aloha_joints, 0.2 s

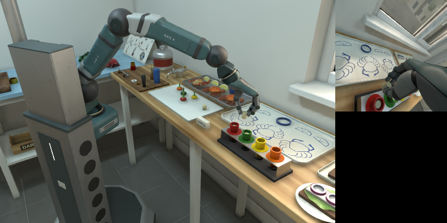R joints 74 30 83 30 0, 253 -626 135, 0 1 -100, 27 -96 -1, 13, tips 15 33 124, 24 61 125, 7 61 126. Torso joints 475. Base. Camera -632 -863 605, 74 48 -46, 53 -85 -4
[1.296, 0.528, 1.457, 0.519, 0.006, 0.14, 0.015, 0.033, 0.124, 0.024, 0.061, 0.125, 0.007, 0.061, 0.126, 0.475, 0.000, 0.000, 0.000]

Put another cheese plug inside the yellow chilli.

[1.366, 0.608, 1.333, 0.552, 0.001, 0.00, 0.015, 0.036, 0.123, 0.024, 0.059, 0.125, 0.006, 0.060, 0.125, 0.475, 0.000, 0.000, 0.000]
